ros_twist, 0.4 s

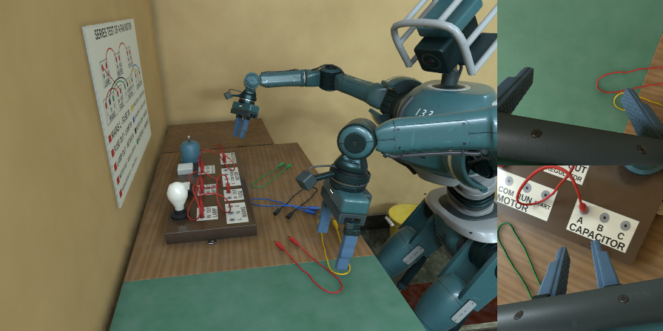R 555 -473 134, 31 26 -91, 56 -83 -4, 28. L 443 358 174, 19 0 -98, 0 -100 0, 110. Base. Camera 641 956 595, -8 -92 -38, -99 10 -5

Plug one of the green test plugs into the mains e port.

right_twist: {linear: {x: -0.096, y: 0.044, z: 0.016}, angular: {x: -0.35, y: 0.60, z: -0.03}}
right_gripper: {position: 0.028}
left_twist: {linear: {x: 0.000, y: 0.000, z: 0.000}, angular: {x: 0.00, y: 0.00, z: 0.00}}
left_gripper: {position: 0.110}
cmd_vel: {linear: {x: 0.000, y: 0.000}, angular: {z: 0.000}}
